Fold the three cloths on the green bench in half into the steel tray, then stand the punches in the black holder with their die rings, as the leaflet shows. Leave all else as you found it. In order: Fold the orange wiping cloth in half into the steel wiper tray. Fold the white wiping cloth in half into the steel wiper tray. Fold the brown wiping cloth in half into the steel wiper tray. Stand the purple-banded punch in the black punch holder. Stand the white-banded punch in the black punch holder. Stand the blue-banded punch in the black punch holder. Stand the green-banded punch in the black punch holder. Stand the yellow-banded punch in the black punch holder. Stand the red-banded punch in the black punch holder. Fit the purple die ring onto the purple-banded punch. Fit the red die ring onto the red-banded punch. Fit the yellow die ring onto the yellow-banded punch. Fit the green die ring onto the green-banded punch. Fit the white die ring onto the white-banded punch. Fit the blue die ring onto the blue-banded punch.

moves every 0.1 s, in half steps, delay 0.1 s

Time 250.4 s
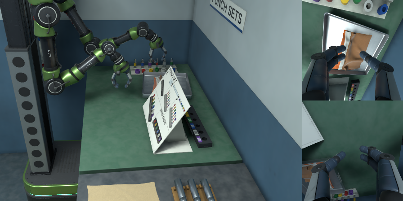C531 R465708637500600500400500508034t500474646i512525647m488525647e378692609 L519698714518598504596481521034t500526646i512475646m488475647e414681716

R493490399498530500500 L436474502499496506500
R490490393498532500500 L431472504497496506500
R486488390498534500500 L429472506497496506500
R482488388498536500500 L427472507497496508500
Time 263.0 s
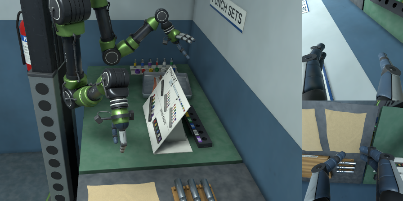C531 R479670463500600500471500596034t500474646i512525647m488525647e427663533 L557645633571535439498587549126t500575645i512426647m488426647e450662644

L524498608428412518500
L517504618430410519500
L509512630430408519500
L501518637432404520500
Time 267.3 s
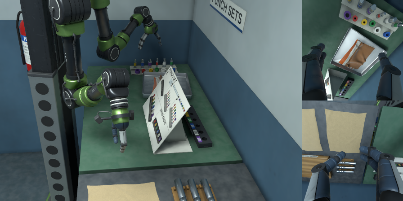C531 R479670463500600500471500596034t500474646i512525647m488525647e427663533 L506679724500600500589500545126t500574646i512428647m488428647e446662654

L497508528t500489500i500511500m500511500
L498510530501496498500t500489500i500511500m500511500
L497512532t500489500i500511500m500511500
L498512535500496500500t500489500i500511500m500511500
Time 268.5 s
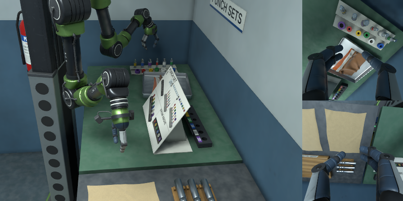C531 R479670463500600500471500596034t500474646i512525647m488525647e427663533 L506687741500600500586500551045t500531646i512469647m488469647e449660662

L496528534502494501500t500489498i500508499m500508499
L496528534t500502501i500500501m500500501
L497528532500496500500t500496500i500504500m500503500
L497528532501494498500t500505502i500498501m500498501
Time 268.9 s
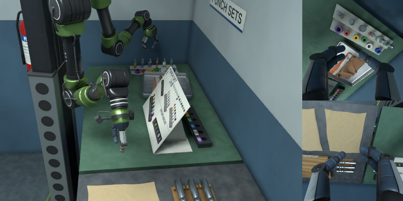C531 R479670463500600500471500596034t500474646i512525647m488525647e427663533 L506691747500600500584500554032t500524644i512475646m488475646e450660665

L498528530t500503501
L497528528501494498500
L497528528
L497528523500496500500
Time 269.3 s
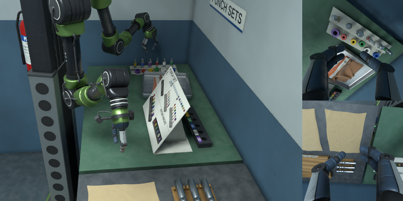C531 R479670463500600500471500596034t500474646i512525647m488525647e427663533 L506696752500600500583500556037t500528645i512473647m488473647e451659668

L497528523500496500500
L497528519500496500500
L497528519502496501500
L497528514502496501500
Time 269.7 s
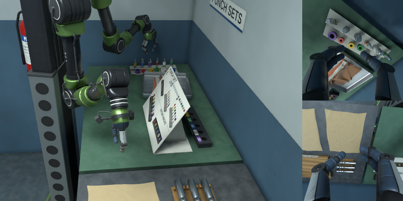C531 R479670463500600500471500596034t500474646i512525647m488525647e427663533 L506701756500600499581500558038t500528645i512473647m488473647e452658670

L496526513
L496524512501496498500
L497520510
L497512505
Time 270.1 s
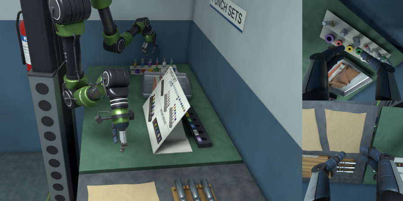C531 R479670463500600500471500596034t500474646i512525647m488525647e427663533 L505706758500600500580500560038t500528645i512473647m488473647e452657671

hold
hold
hold
hold
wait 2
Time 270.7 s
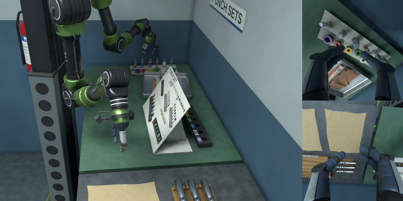C531 R479670463500600500471500596034t500474646i512525647m488525647e427663533 L505708759500600500579500561038t500528645i512473647m488473647e452657672

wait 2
L498502499
L501506503
L502512505
L503514508
L504516511
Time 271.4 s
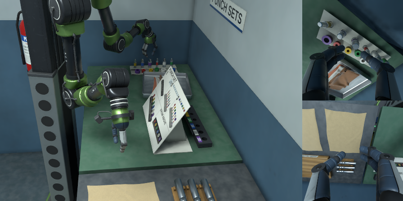C531 R479670463500600500471500596034t500474646i512525647m488525647e427663533 L506709760500600500580500561038t500528645i512473647m488473647e452657672

L504516511
L502516510499500502500
L503514508
hold
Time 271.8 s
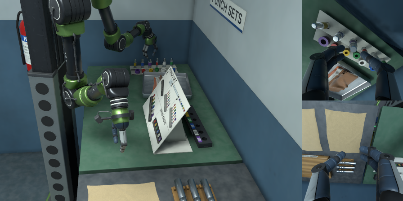C531 R479670463500600500471500596034t500474646i512525647m488525647e427663533 L507712762500600500579500561038t500528645i512473647m488473647e453656674

hold
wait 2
L498502499
L498506499
L498512499
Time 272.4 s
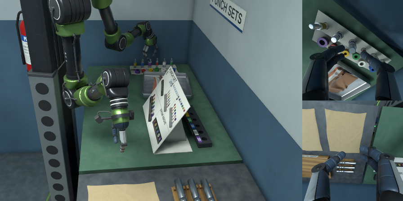C531 R479670463500600500471500596034t500474646i512525647m488525647e427663533 L507713762500600500580501561038t500528645i512473647m488473647e454656675

L497514501503502499500
L497516501
L496516498
L498516499501500498500
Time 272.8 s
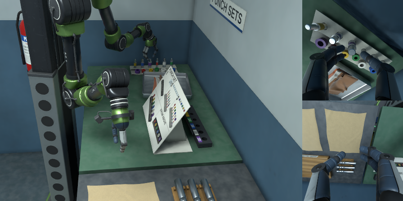C531 R479670463500600500471500596034t500474646i512525647m488525647e427663533 L507715762500600500580500560038t500528645i512473647m488473647e454656675

L498512499
L498508499
hold
hold
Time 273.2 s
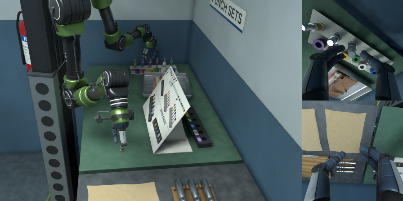C531 R479670463500600500471500596034t500474646i512525647m488525647e427663533 L507718762500600501580499560038t500528645i512473647m488473647e454656675

hold
hold
Lt500495500i500505500m500505500
hold
Lt500495500i500505500m500505500
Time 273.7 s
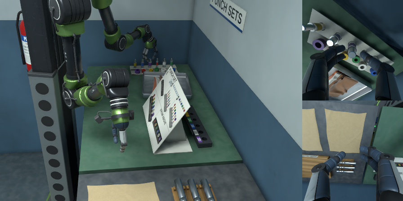C531 R479670463500600500471500596034t500474646i512525647m488525647e427663533 L507718762500600501580499560033t500526645i512475647m488475647e454656675

Lt500495500i500505500m500505500
Lt500495500i500505500m500505500
Lt500495500i500505500m500505500
Lt500495500i500505500m500505500
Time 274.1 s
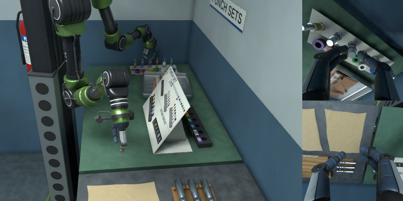C531 R479670463500600500471500596034t500474646i512525647m488525647e427663533 L507718762500600501580499560021t500519645i512481647m488481647e454656675

Lt500495500i500505500m500505500
Lt500495500i500505500m500505500
Lt500501500i500505500m500505500
L498498499t500501500i500502500m500500499
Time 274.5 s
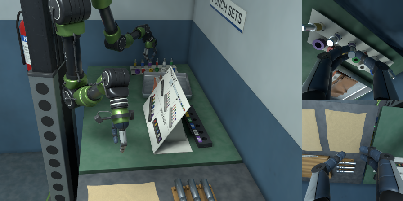C531 R479670463500600500471500596034t500474646i512525647m488525647e427663533 L507718762500600501580499560013t500515646i512486647m488485647e454656675

Lt500492497i500504498m500505498
Lt500485494i500508496m500509496
Lt500481492i500512495m500513495
Li500512495m500514495
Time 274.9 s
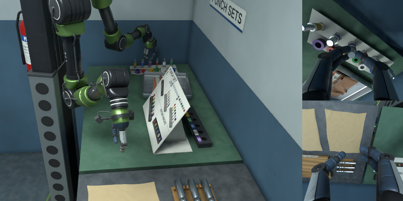C531 R479670463500600500471500596034t500474646i512525647m488525647e427663533 L507718762500600501580499560010t500514645i512487646m488486646e454656675

Lt500484493
Lt500485493
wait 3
L498492499
L498488499
L498482499
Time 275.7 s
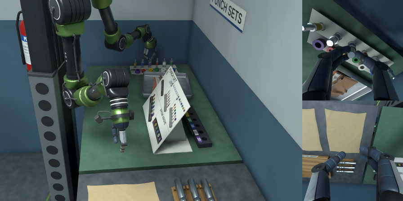C531 R479670463500600500471500596034t500474646i512525647m488525647e427663533 L507718762500600501580499560009t500513645i512487646m488486647e454656675

L498478499
L496476498
L498474499
L498472499
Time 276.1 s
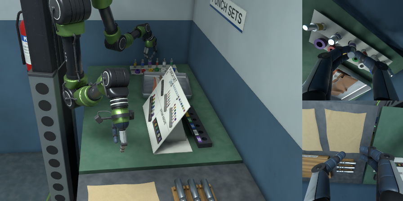C531 R479670463500600500471500596034t500474646i512525647m488525647e427663533 L507716763500600501580499560009t500513645i512487646m488486647e454656674

L499472497
L498474499
L498480499
L496486498
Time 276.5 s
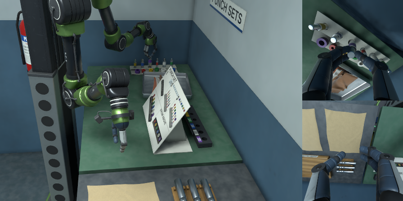C531 R479670463500600500471500596034t500474646i512525647m488525647e427663533 L507712763500600501580499560009t500513645i512487646m488486647e454656674

hold
hold
hold
L502480492497502501500
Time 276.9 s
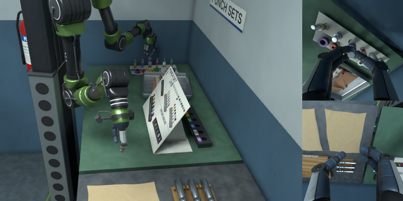C531 R479670463500600500471500596034t500474646i512525647m488525647e427663533 L507711763500600501580499560009t500513645i512487646m488486647e454656674

L505466485497504501500
L512458477499508502500
L514462471500510500500
L520470465500516500500t500486494i500513495m500515494
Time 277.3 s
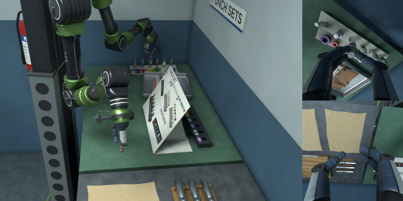C531 R479670463500600500471500596034t500474646i512525647m488525647e427663533 L508706760500600500581500558009t500513645i512487646m488486647e454656674

L524476461498520499500
L529480456498522499500
L533482452498524499500
L539482446500526500500
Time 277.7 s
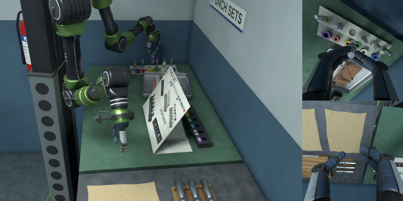C531 R479670463500600500471500596034t500474646i512525647m488525647e427663533 L513703754500600499587500549009t500513645i512488646m488486647e454657672

L543484441500528500500
L548484437500528500500
L548486435500530500500
L549488433500530500500
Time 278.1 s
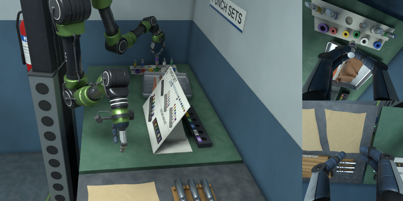C531 R479670463500600500471500596034t500474646i512525647m488525647e427663533 L520701745499600500594501535009t500513645i512488646m488486647e455658669

L549490433500532500500
L548490432498532499500
L548490432498534499500
L547490429498534499500
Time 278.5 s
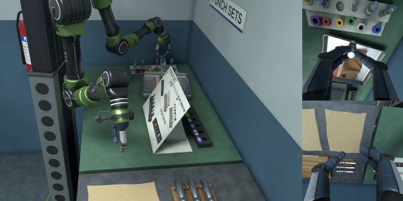C531 R479670463500600500471500596034t500474646i512525647m488525647e427663533 L528700734499600500598501518009t500513645i512488646m488486647e457658666

L548490428498536499500
L546490427500536500500
L547490425500536500500
L548490423500536500500
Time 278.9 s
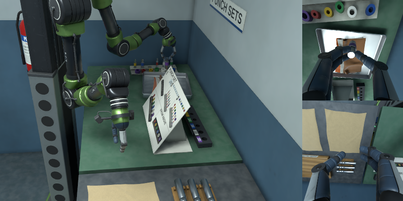C531 R479670463500600500471500596034t500474646i512525647m488525647e427663533 L536699723499600500600501498009t500513645i512488646m488486647e459658664

L548492423498538499500
L547492420499538497500
L545492420498538499500
L546492418498538499500
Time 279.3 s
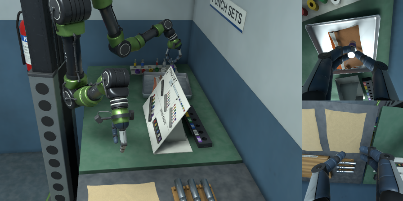C531 R479670463500600500471500596034t500474646i512525647m488525647e427663533 L544698710499600500597501477009t500513645i512488646m488486647e461658662

L545492415498540499500
L544494412500540500500
L540496411500540500500
L538496407500538500500
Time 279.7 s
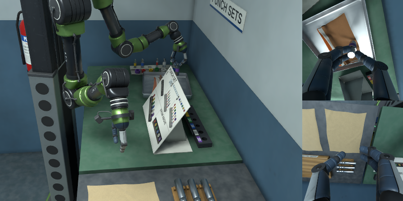C531 R479670463500600500471500596034t500474646i512525647m488525647e427663533 L552698697499600500590501456009t500513645i512488646m488486647e464658659

L536496406498534499500
L533496403498532499500
L532498400498530499500
L528500395498528499500
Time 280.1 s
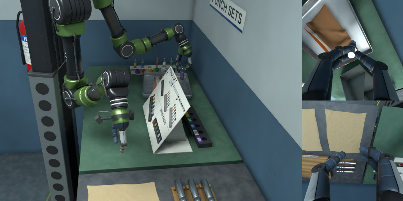C531 R479670463500600500471500596034t500474646i512525647m488525647e427663533 L558698682499600500580501439009t500513645i512488646m488486647e467657656

L527502393500528500500
L523502391500528500500
L523502388500528500500
L521502387498528499500
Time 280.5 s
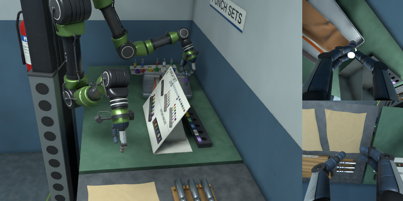C531 R479670463500600500471500596034t500474646i512525647m488525647e427663533 L563698664499600501569501428009t500513645i512488646m488486647e470657652

L520502389498528499500
L517502390498528499500
L516502392498526499500
L516502392498524499500
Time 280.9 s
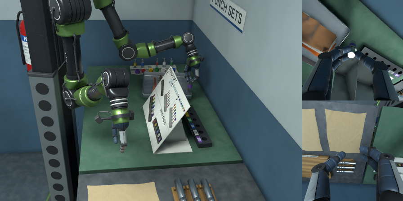C531 R479670463500600500471500596034t500474646i512525647m488525647e427663533 L567699646499600500557501418009t500513645i512488646m488486647e472656648

L515502394499520497500
L513502394501516498500
L512502396500512500500
L509502397500510500500
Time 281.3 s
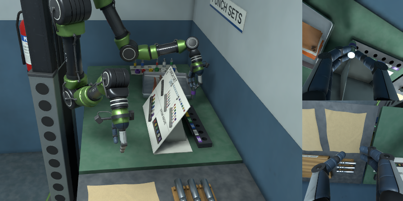C531 R479670463500600500471500596034t500474646i512525647m488525647e427663533 L569700629499600501547501412009t500513645i512488646m488486647e475655643

L509502397498510499500
L508500399498510499500t500487495i500513494m500515493
L507500401498510499500
L505502402500508500500
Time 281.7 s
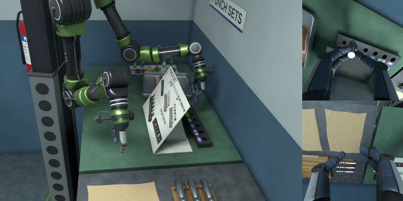C531 R479670463500600500471500596034t500474646i512525647m488525647e427663533 L571701612499600500542501409009t500513645i512488646m488487646e478654638

L506502404500508500500
L505502406498508499500
L504502408498508499500
L503502410498508499500
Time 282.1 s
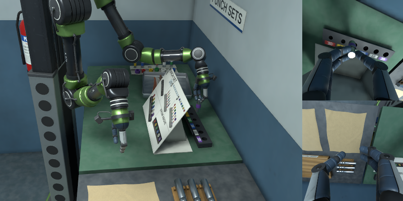C531 R479670463500600500471500596034t500474646i512525647m488525647e427663533 L573702597499600501538501407009t500514645i512488646m488487646e481652632

L503502414500508500500
L504502417500508500500
L502502420498508499500
L501504422498508499500
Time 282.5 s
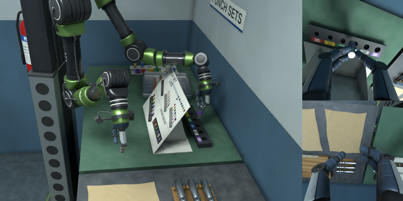C531 R479670463500600500471500596034t500474646i512525647m488525647e427663533 L573703582499600501534501406009t500514645i512488646m488487646e485649626

L500504424498508499500
L503504428501508498500
L501506431500508500500
L501506436500508500500
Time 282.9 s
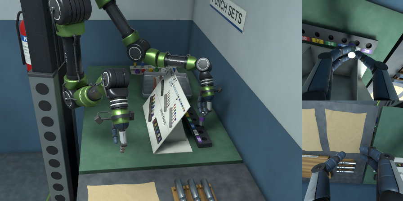C531 R479670462500600500471500596034t500474646i512525647m488525647e427663533 L574704570499600501529501404009t500514645i512488646m488487646e489645621

L500508437498508499500
L500508442498508499500
L501508445498508499500
L498508450498508499500
